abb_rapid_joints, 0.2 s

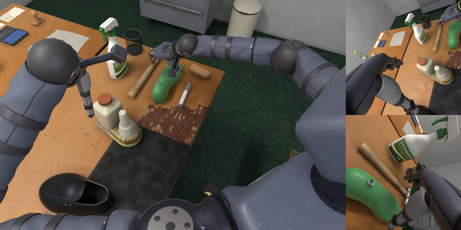R joints 81 6 -100 52 -119 39 -169, 738 -3 115, 28 -24 -93, 71 71 3, 96, tips 15 -12 123, 21 106 124, 4 106 125, -13 107 122, -28 104 102. L joints 70 70 -38 126 74 -97 47, 458 303 367, 0 0 -100, -100 0 0, 96, tips 15 12 123, 21 -106 124, 4 -106 125, -13 -107 122, -28 -104 102. Torso joints 689. Camera 25 256 830, 53 -23 -81, -35 -93 3
T_ROB_R: MoveAbsJ [81.3,6.5,-100.5,51.8,-119.2,39.0,-168.9], vmax, fine, tool0;
T_ROB_R: g_MoveTo 96.0;
T_ROB_R: Set_thumb [14.9,-12.1,123.0];
T_ROB_R: Set_index [21.1,105.7,124.2];
T_ROB_R: Set_middle [4.0,106.3,125.3];
T_ROB_R: Set_ring [-12.5,106.7,121.6];
T_ROB_R: Set_little [-28.2,104.4,102.2];
T_ROB_L: MoveAbsJ [70.4,69.7,-38.5,126.1,74.3,-97.3,47.2], vmax, fine, tool0;
T_ROB_L: g_MoveTo 96.0;
T_ROB_L: Set_thumb [15.1,12.0,123.1];
T_ROB_L: Set_index [21.1,-105.7,124.2];
T_ROB_L: Set_middle [4.0,-106.2,125.3];
T_ROB_L: Set_ring [-12.5,-106.9,121.5];
T_ROB_L: Set_little [-28.1,-104.4,102.2];
Set_torso [688.6];

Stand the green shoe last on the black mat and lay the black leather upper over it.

T_ROB_R: MoveAbsJ [80.8,6.2,-100.7,51.3,-119.9,38.2,-168.4], vmax, fine, tool0;
T_ROB_R: Set_thumb [14.9,-12.0,123.1];
T_ROB_R: Set_index [21.1,105.6,124.3];
T_ROB_R: Set_ring [-12.6,106.7,121.6];
T_ROB_L: MoveAbsJ [70.3,69.7,-38.5,126.1,74.3,-97.2,47.2], vmax, fine, tool0;
